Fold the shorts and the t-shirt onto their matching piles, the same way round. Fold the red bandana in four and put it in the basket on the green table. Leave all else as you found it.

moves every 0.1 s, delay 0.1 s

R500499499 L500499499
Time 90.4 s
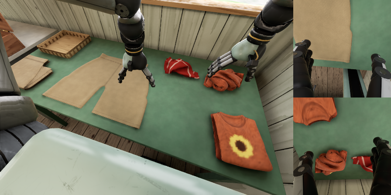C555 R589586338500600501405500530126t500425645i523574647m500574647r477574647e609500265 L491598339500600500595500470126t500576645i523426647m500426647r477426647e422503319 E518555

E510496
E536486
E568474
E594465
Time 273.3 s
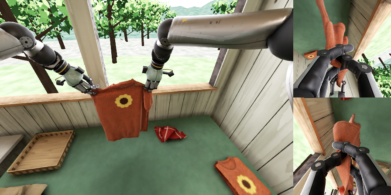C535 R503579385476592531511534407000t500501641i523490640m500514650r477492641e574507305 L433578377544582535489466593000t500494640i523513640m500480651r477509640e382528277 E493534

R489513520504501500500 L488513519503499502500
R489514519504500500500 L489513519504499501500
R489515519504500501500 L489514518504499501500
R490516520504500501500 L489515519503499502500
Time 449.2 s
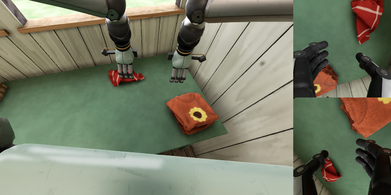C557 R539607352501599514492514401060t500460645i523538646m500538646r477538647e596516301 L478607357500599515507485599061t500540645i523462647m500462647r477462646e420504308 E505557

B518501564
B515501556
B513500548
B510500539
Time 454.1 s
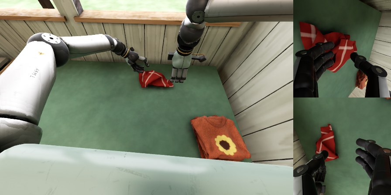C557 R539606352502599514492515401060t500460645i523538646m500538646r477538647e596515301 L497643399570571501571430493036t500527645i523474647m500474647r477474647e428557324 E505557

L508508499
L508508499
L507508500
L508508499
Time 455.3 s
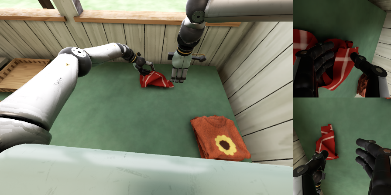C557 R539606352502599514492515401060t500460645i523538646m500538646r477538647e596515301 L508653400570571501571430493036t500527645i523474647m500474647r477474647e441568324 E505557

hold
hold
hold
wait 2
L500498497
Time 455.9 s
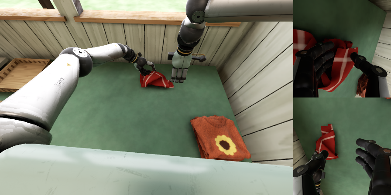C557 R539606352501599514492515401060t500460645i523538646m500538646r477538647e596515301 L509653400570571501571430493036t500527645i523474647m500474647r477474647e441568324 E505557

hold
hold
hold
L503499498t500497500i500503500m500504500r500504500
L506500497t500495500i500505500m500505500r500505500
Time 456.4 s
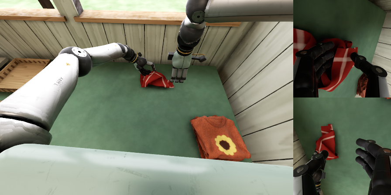C557 R539606352501599514492515401060t500460645i523538646m500538646r477538647e596515301 L509653400570571501571430493036t500527645i523474647m500474647r477474647e441567324 E505557

L506500497m500505500r500505500
L505500497t500495500i500505500m500505500r500505500
L504499497t500496500i500505500m500505500r500505500
L502499498t500496500i500505500m500505500r500505500
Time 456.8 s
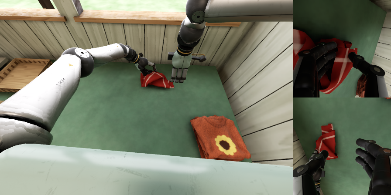C557 R539606352501599514492515401060t500460645i523538646m500538646r477538647e596515301 L512653400570571501571430493025t500522645i523480647m500480647r477479647e443568324 E505557

L501499498t500496500i500505500m500505500r500505500
Lt500496500i500505500m500506500r500505500
Lt500496500i500505500m500506500r500505500
Lt500496500i500505500m500506500r500506500
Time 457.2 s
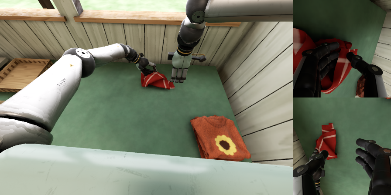C557 R539606352501599514492515401060t500460645i523538646m500538646r477538647e596515301 L513654400570571501571430493015t500518645i523485647m500486647r477485647e444568324 E505557

Lt500496500i500505500m500506500r500506500
Lt500496500i500505500m500506500r500506500
Lt500496500i500505500m500506500r500506500
Lt500496501i500505500m500506500r500506500
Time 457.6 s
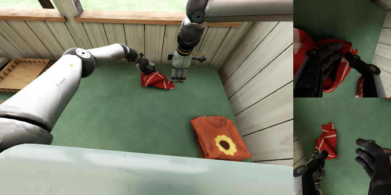C557 R539606352501599514492515401060t500460645i523538646m500538646r477538647e596515301 L512654400570571501571430493006t500515645i523490647m500491647r477491647e444568324 E505557

Lt500496501i500505500m500506500r500506500
Lt500495500i500505500m500506499r500506499
Lt500494500i500505500
Lt500492499i500504500
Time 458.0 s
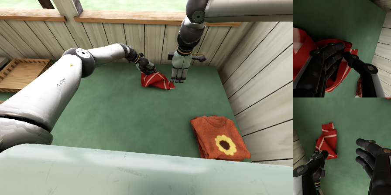C557 R539606352501599514492515401060t500460645i523538646m500538646r477538647e596515301 L512654400570571501571430493000t500512646i523496647m500495648r477498647e443568324 E505557

Lt500487495i500505498m500510496r500505498
Lt500477487i500510494m500516492r500511495
Lt500469480i500514492m500522489r500515492
Lt500470481r500512494
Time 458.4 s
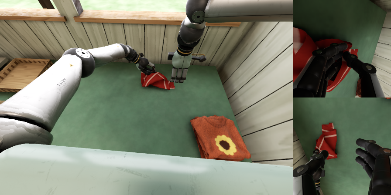C557 R539606352501599514492515401060t500460645i523538646m500538646r477538647e596515301 L512654400570571501571430493000t500510646i523504644m500493649r477505644e443568324 E505557

Li500506497r500506497
Lt500482488
hold
hold
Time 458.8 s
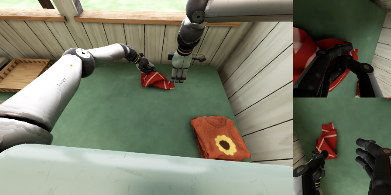C557 R539606352501599514492515401060t500460645i523538646m500538646r477538647e596515301 L512654400570571501571430493000t500498641i523512639m500491650r477513640e443568324 E505557

L498494497501498500500i500501500
L496490496502497500500t500481488
L494485494504496501500
L493483492504495502500
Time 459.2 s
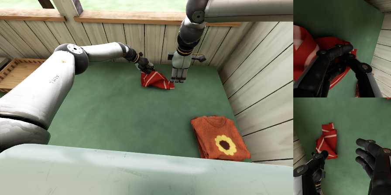C557 R539606352501599514492515401060t500460645i523538646m500538646r477538647e596515301 L511651399570571505571430493000t500499642i523513639m500490650r477513640e439565324 E505557

L492479492505494502500
L492479491504493502500
L491480489501491503500
L490483489497490503500
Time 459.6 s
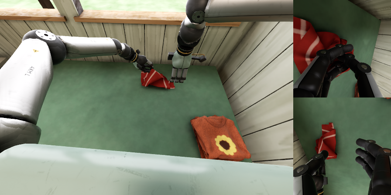C557 R539606352501599514492515401060t500460645i523538646m500538646r477538647e596515301 L508643396567573516574433497000t500498642i523513639m500489651r477513640e426554324 E505557

L490484489494489503500t500482487
L490484488494488503500
L490484488494488503500
L489485487494488503500
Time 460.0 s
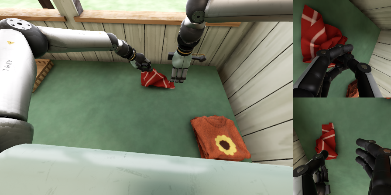C557 R539606352501599514492515401060t500460645i523538646m500538646r477538647e596515301 L504637393561576521576436512000t500497642i523513639m500488651r477513640e417546322 E505557

L489486486494489503500
L488487486494489503500
L489488486494488503500t500508503i500483507m500508496r500483507
L488488486494488503500
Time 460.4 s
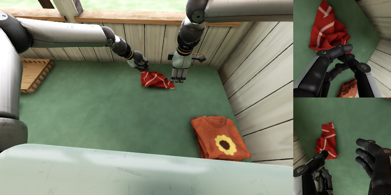C557 R539606352501599514492515401060t500460645i523538646m500538646r477538647e596516301 L498630387552581525574442534000t500498642i523513639m500488651r477513640e411540319 E505557

L488489485494489503500
L489489485494488503500
L489489484494488503500r500497501
L488490485494488503500
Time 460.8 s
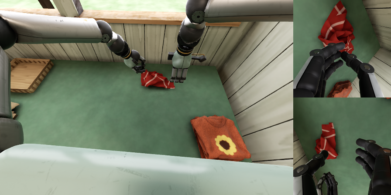C557 R539606352502599514492515401060t500460645i523538646m500538646r477538647e596516301 L493626381545585527568448552000t500506646i523497646m500491649r477497646e407535316 E505557

L488491485494488503500
L488492485495488503500t500499499
L488492484496487503500t500498499
L488492484496487503500i500501500r500501500
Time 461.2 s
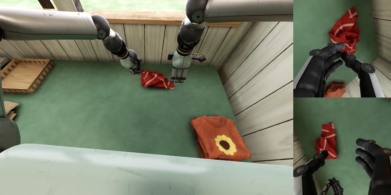C557 R539606352502599514492515401060t500460645i523538646m500538646r477538647e596516301 L488623375537589527560455566000t500506645i523496646m500492649r477496647e404532314 E505557

L488493483496487503500m500505498
L488493484496487503500e499490497
L488493484496488503500
L487493484496488503500
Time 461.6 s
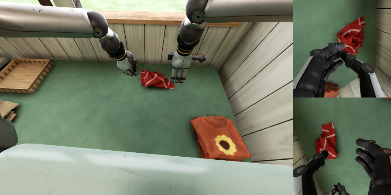C557 R539607352502599514492515401060t500460645i523538646m500538646r477538647e596516301 L482620368527592528546462580000t500506645i523497646m500492649r477497647e402528312 E505557

L487494483496487503500r500499500
L487494483496487503500
L487493483496487503500
L487494483496488504500
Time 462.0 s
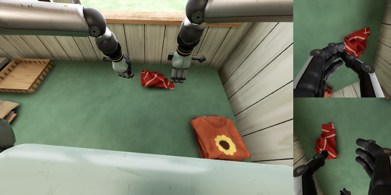C557 R539607352502599514492515401060t500460645i523538646m500538646r477538647e596516301 L476617361518594527530468590000t500506645i523497646m500492649r477497647e400525310 E505557

L487495482496488504500t500499499
L487495481496487503500
L486496482497487503500
L487496482497488503500t500498499r500501500
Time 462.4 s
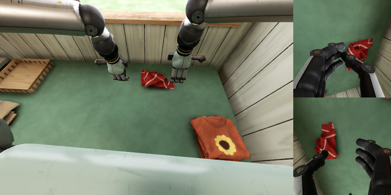C557 R539607352502599514492515401060t500460645i523538646m500538646r477538647e596516301 L470615353509597525514474596000t500506645i523497646m500492649r477496647e399523308 E505557

L488497484496489503500e502493498
L490497486497490502500
L493498489498493502500
L496499493498496501500
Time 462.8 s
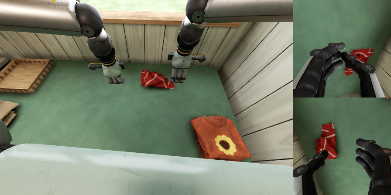C557 R539607352502599514492515401060t500460645i523538646m500538646r477538647e596516301 L465614348502598522500478598000t500506644i523497646m500492648r477497647e399520307 E505557

L498500496499498501500
hold
hold
hold
hold
